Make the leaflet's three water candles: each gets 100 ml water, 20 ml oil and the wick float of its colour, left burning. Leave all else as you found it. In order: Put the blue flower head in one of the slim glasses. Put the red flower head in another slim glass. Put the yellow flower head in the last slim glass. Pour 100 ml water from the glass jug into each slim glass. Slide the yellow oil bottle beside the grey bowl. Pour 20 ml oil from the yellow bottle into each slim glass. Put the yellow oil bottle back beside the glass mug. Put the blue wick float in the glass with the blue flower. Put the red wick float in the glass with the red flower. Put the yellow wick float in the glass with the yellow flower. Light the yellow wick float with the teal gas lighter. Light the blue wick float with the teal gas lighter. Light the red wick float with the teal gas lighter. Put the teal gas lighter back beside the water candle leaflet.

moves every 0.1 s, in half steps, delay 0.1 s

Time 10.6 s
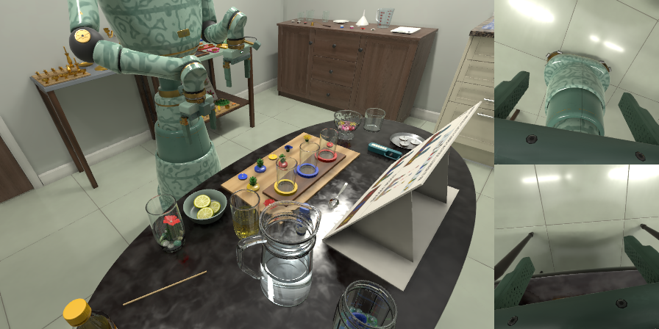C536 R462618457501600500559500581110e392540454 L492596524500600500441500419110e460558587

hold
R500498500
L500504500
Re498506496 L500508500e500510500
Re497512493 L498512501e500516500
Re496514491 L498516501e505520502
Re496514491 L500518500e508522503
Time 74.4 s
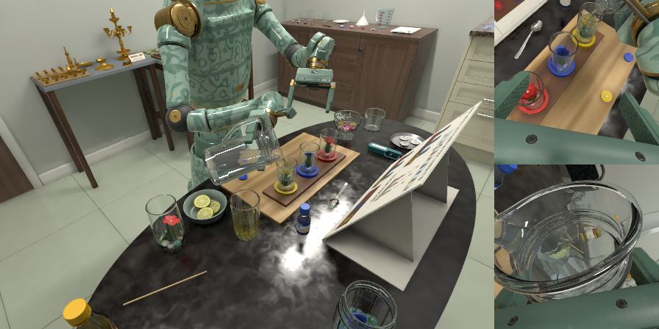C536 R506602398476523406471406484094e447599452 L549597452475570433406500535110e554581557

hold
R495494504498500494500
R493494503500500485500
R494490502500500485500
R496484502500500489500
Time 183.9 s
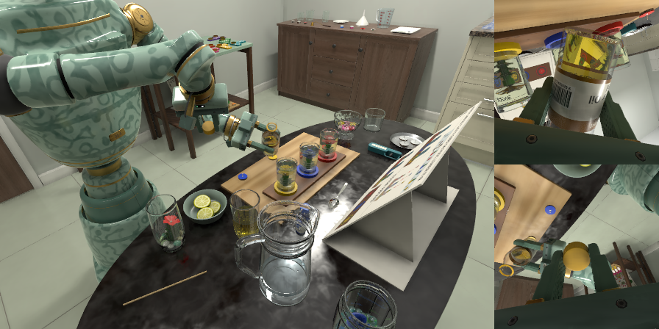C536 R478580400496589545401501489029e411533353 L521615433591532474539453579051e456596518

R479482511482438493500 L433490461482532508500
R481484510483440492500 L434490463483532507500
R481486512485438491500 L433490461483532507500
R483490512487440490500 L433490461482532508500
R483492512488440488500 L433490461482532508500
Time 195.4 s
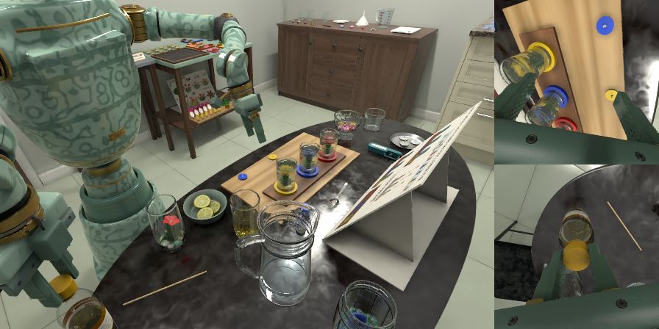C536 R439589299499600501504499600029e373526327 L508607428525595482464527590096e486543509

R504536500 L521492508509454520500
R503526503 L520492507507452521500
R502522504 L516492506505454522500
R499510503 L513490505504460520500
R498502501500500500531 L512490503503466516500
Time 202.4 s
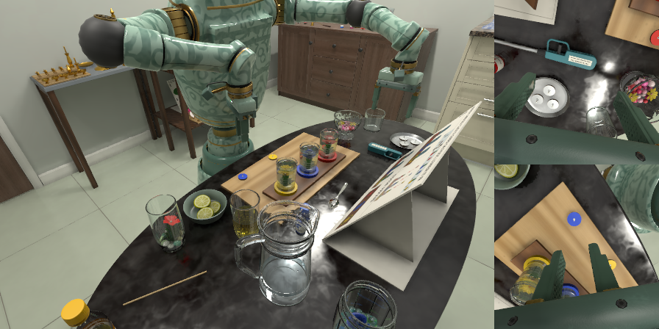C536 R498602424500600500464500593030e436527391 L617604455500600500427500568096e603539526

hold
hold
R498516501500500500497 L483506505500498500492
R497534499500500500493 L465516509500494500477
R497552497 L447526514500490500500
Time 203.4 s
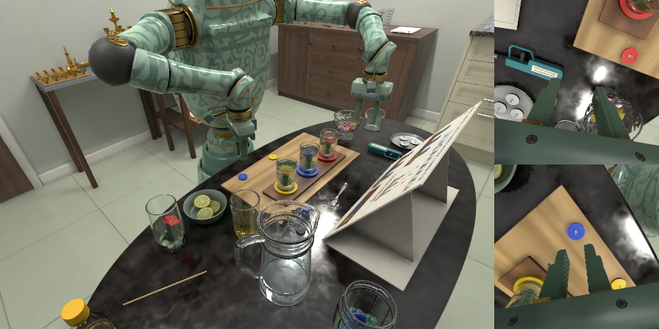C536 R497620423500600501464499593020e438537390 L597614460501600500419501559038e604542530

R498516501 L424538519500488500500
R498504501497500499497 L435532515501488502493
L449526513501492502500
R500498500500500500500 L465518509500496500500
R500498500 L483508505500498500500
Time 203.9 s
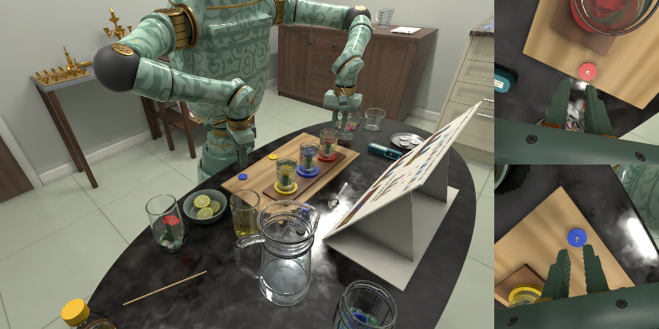C536 R496625422500600500464500593017e438540390 L579623465500600500414500550018e603546529

L494502502
hold
hold
R498516501
R498534501
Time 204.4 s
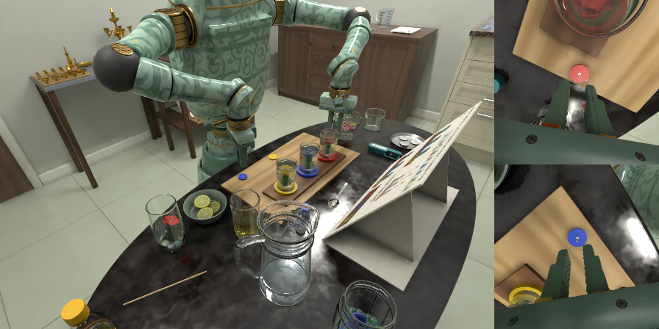C536 R497625422500600500464500593017e438540391 L576625465500600500413500549018e603547529

R499540503
R499536503
R498532501
R498526501
R500514500
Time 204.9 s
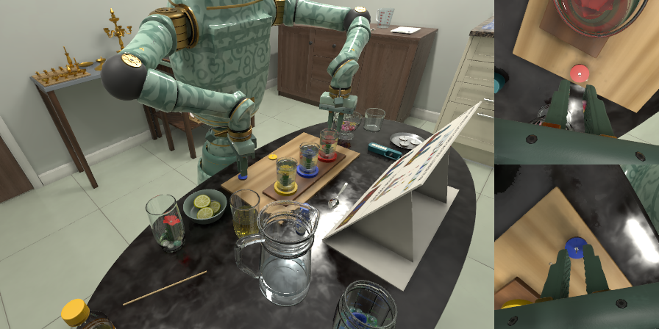C536 R496634422500600500463500593017e441545391 L576625465500600500413500549018e603547529

hold
hold
R498498501500500500497
hold
R500498500500500500497
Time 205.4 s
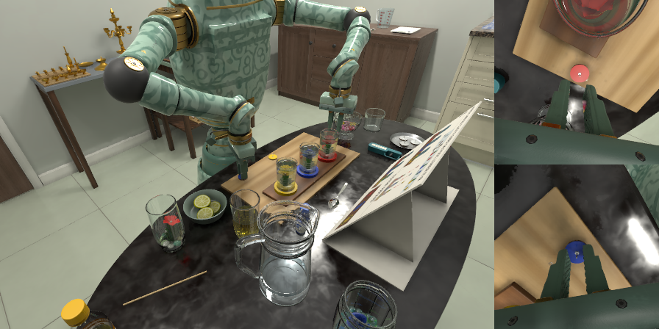C536 R496636422500600500464500593014e441546391 L576625465500600500413500549018e603547529

hold
R500500500500500500497
hold
R499500503500500500497
hold
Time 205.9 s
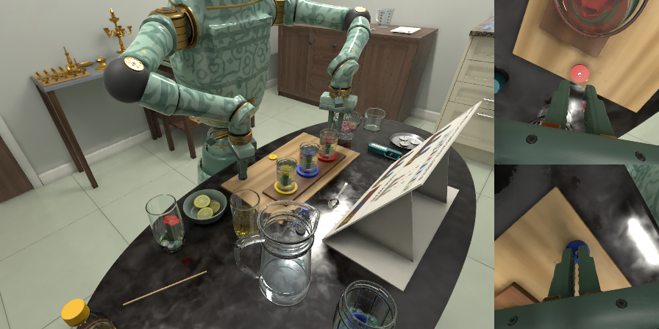C536 R496636422500600500464500593006e441546391 L576625465500600500413500549018e603547529

R498496501
R500480500
R502458499
R504436500
R510418502e497450497
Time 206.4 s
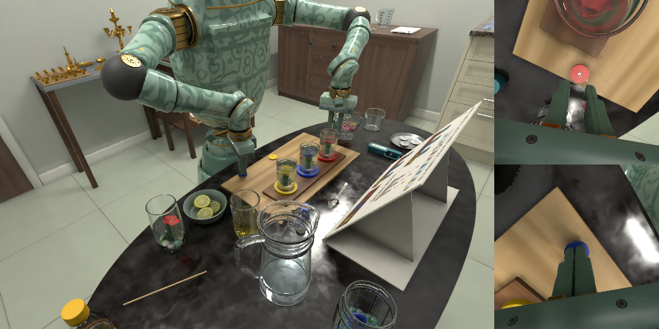C536 R496632422500600500464500593001e440544391 L576625465500600500413500550018e603547529

R527414502
R546418502
R569434503
R587454504
R596474505
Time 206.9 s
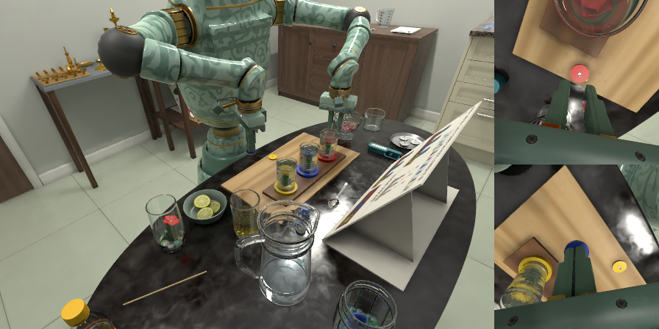C536 R506611423500600500464500593001e446531390 L576625465500600500413500550018e603547529

R598490506
R600496505
R600500505
R591500505
R581500502
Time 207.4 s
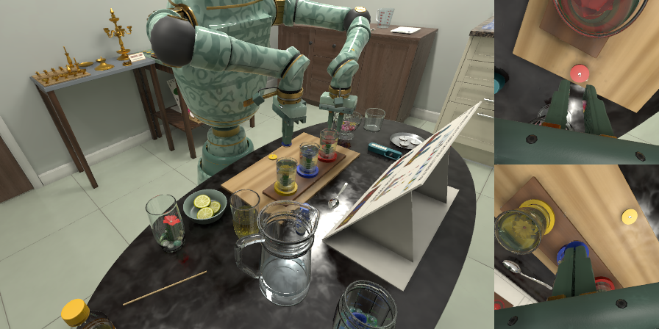C536 R533607424499600500464499593001e471529394 L576625465500600500413500550018e603547529

R564500501
R544500501
R522500501
hold
hold
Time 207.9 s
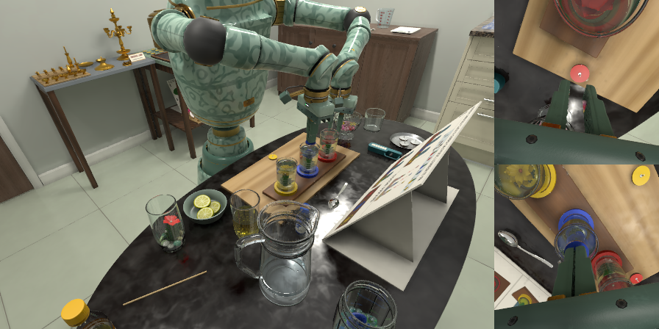C536 R548607424499600500464499593001e484531399 L577625465500600500413500550018e603547529

hold
hold
hold
R497500499
hold
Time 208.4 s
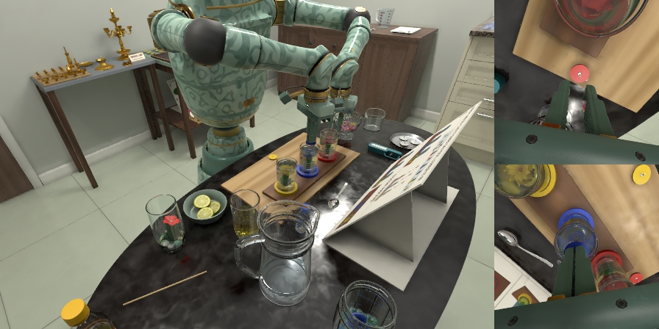C536 R548607424500600500464500593001e483531399 L577625465500600500413500550018e603547529

hold
hold
R501516502
R501532502
R499532503
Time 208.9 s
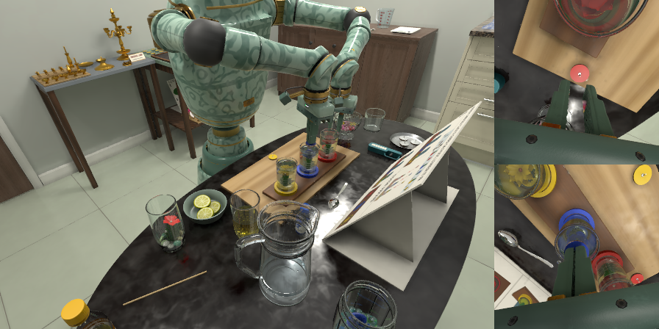C536 R548609424500600500464500593001e484532399 L576625465500600500413500549018e603547529

R499522503
R500510500
R500502500500500500513
hold
hold
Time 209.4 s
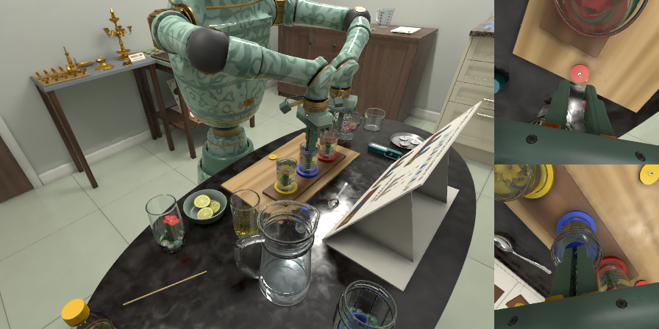C536 R548614424500600500464500593013e484536399 L576625465500600500413500550018e603547529

hold
hold
hold
R498484501
R498468501
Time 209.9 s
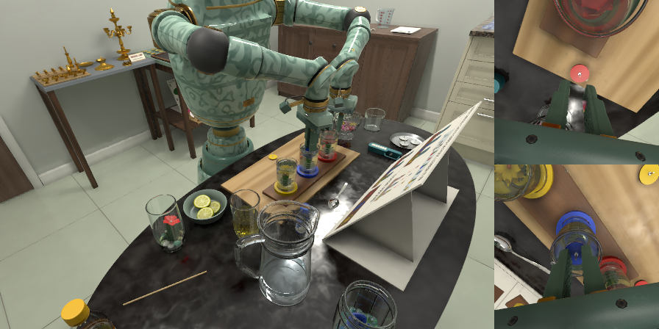C536 R548614424500600500463499593014e484536399 L576625465500600500413500549018e603547529

R493462505
R485466515500500500503
R466478532
R447492549
R436504560
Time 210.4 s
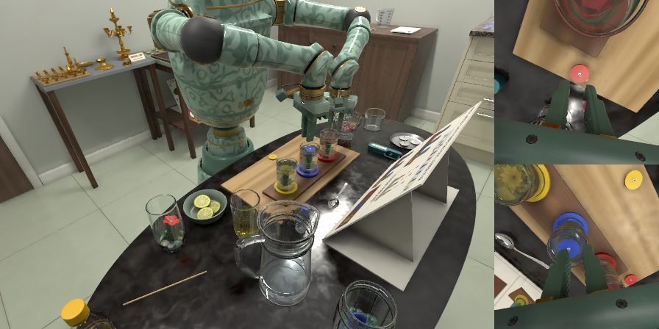C536 R544606428500600500464500593017e482530398 L577625465500600500413500550018e603547529

R433516563
R436534560
R442552553
R456560540
R466560532
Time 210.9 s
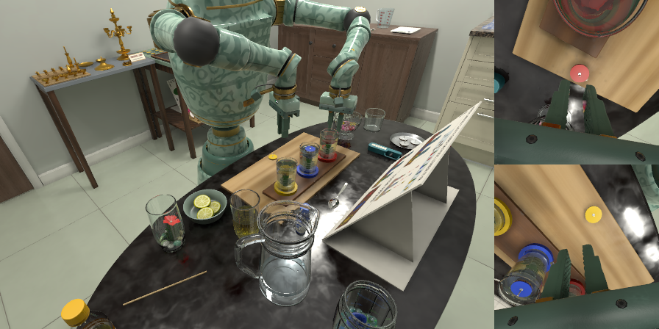C536 R528613443500600500464500593017e479532397 L576625465500600500413500549018e603547529

R476550521
R485534515
R491516508
hold
R500500500
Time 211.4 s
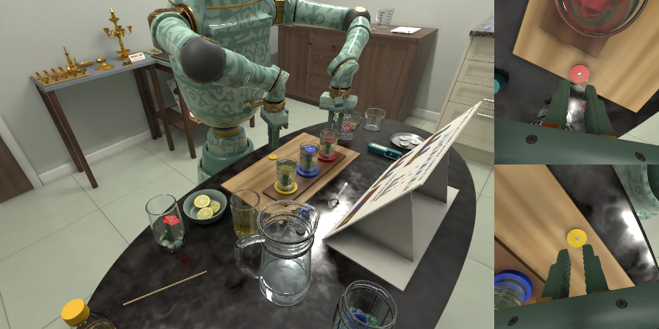C536 R522625449500600500464500593017e481540398 L576625465500600500413500550018e603547529

hold
R500502500 L498502501
R498516501 L497518503
R498532501 L495536504
R500538500 L495542504
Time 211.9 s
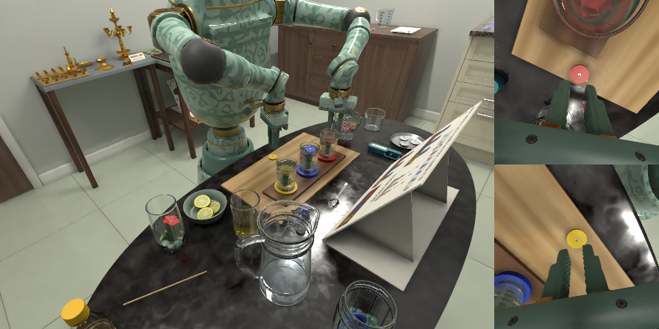C536 R522627449500600500463500593017e481541398 L576626466500600500413500550018e603548529

R500536500 L495538504
R500530500 L496532502
R498524501 L498528501
R498514501 L500516500
hold
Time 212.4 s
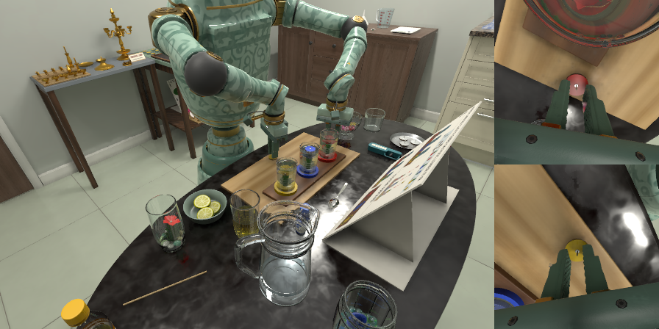C536 R522636449500600501464499593017e481548399 L575636466500600500413500550018e601554528

hold
R501500502498500501497 L499498503500500500497
hold
R500498500500500500497 L500500500500500500497
R498498501500500500497
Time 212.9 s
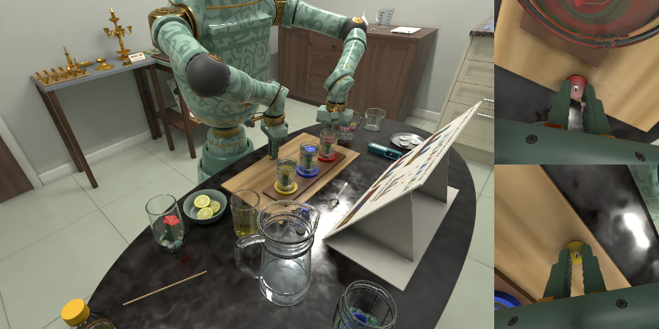C536 R522637449499600500463500593014e482548399 L575637466500600500413500550015e601554528

R498498501500500500497 L498498501500500500497
hold
R500500500500500500497 L500498500500500500497
L500500500
L500500500500500500497
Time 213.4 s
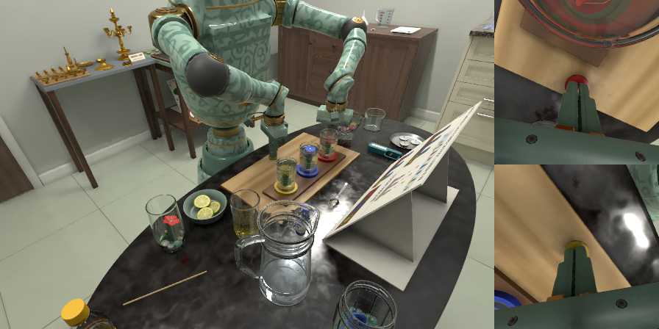C536 R522636449499600500463500593001e482548399 L575637466500600500413500550001e601554528

hold
hold
hold
R500496500 L500496500
R500480500 L500478500
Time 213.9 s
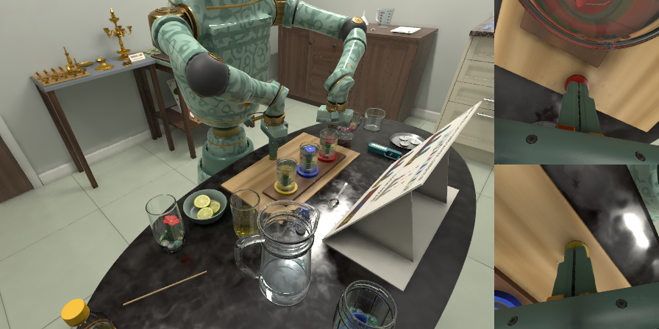C536 R522636449499600500463500593001e482548399 L575637466500600500413500550000e601554528

R500458500 L498456501
R500436500 L499432503
R500420500 L498412501
R500410496500500500500 L497402499
R502408484 L495402493
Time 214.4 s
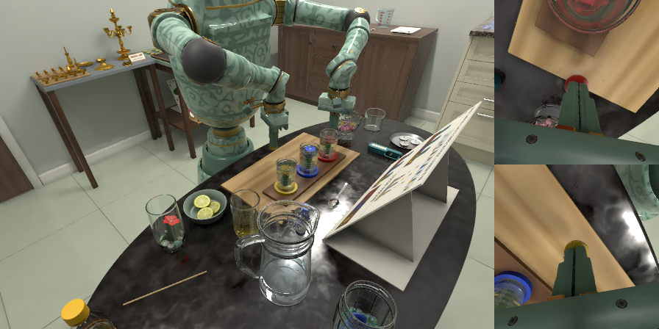C536 R522623449500600500463500593001e481538398 L575623466500600500413500549000e603546529

R506420458 L484420468
R511438434 L472446438
R513466414 L463478422
R514486405 L463500424
R515498402500500500500 L472512440
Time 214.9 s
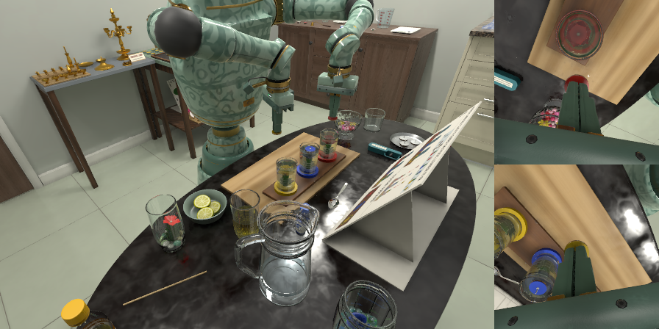C536 R524605435500600500463500593001e470526394 L570605455500600500413500549000e599535519

R516502404 L481514460
R513508412 L490510481
R513514423
R510512441
R507508460
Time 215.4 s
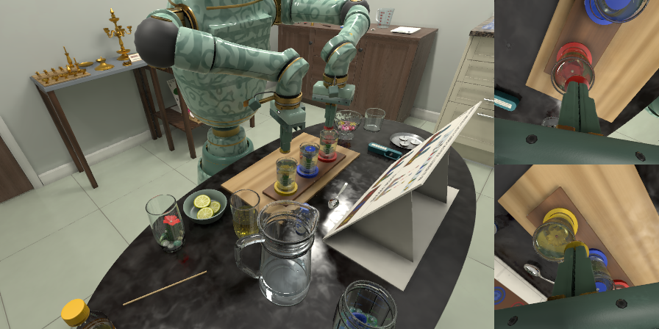C536 R528606410499600501463499593001e462529392 L566608445500600500413500549000e594537510

R502504480
hold
hold
hold
hold
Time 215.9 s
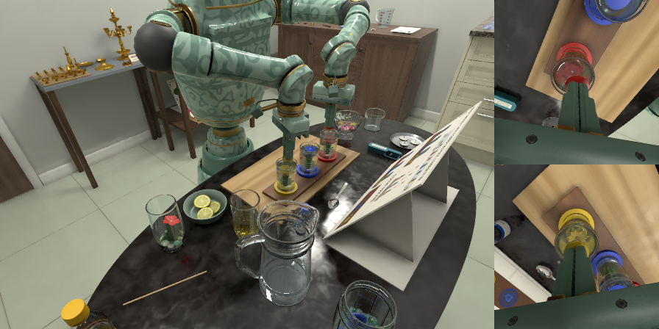C536 R529607404500600500463500593001e461531391 L566608445500600500413500550000e594537510

R498514501 L505514496
R496526502 L508526492
R497526499 L504528494
R498518501 L502520499
R498510501 L501510502
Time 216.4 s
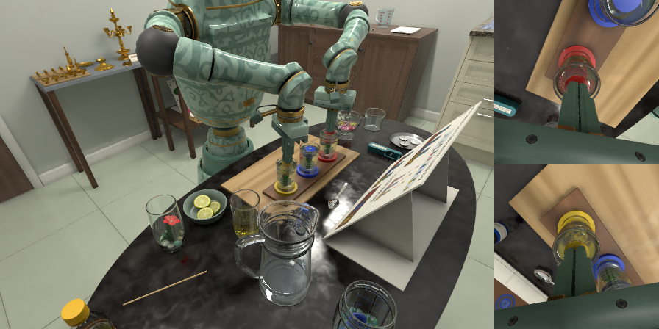C536 R529612404499600500464500593001e461533391 L567612444500600500413500549000e593540509

R498502501499500498513 L500502500498500501514
hold
R501498502500500500500
hold
L501498502
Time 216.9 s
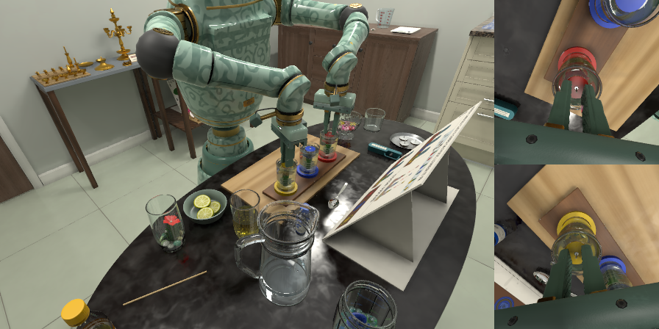C536 R529613405500600500464500593014e461534391 L567614444500600500413500550014e593542510

hold
hold
hold
R498478501 L498478501
R498458501502500499506 L500460500500500500506
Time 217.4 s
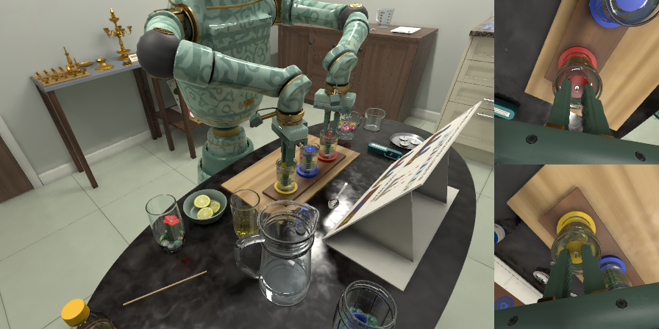C536 R529613405500600500463500593014e461534391 L567614444500600500413500550014e593542510

R496458500503500492500 L508454503
R493470499505498485513 L520464507502504499523
R490468496510496476500 L548478510502512499500
R485462495515496470519 L575492514500516500526
R483454496518494460500 L590500518500518500500
